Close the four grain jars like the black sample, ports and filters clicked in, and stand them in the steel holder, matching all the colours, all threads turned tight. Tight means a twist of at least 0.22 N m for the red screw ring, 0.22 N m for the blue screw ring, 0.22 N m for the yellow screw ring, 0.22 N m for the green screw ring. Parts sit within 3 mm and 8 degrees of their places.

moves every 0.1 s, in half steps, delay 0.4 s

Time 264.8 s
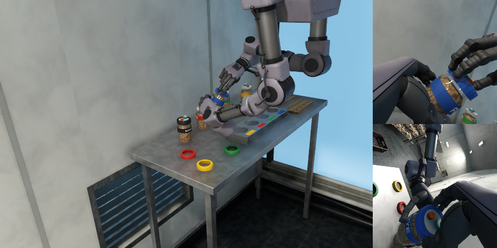C523 R534611606438578495470470410058t512510624i524583625m505583626r488543556l472540551e623579574 L524624603528523593578550463061t515494625i524417626m505418625r486419622l465422609e566578499

R501498501489518500500 Lr501507499l500503500
R500498500487518501500 Ll500503500
R500498500487518501500
R500496500489518500500t508544488
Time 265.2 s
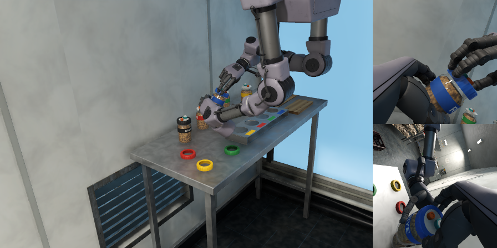C523 R534611606437578496465467412058t512510624i524582625m505583626r488543556l472540551e625578573 L524624603529523593578550463059t515492625i524418626m505418625r486420622l466423609e566578499

R500498500492516500500
R500498500493512501500
R500498500501498501500 L500500500500500500500
Rt511545488m500477493
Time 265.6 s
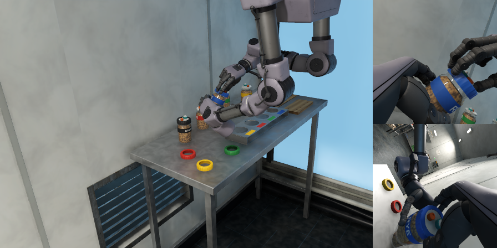C523 R534611606437578496455460420057t510510624i524582625m505583626r488543556l472540551e628578571 L524624603529524593578550463059t516492625i524418626m505418626r486420622l466423609e566578499

hold
Lt501458490i498525495m500515496r501507499l500503500
hold
R500496500497504500500
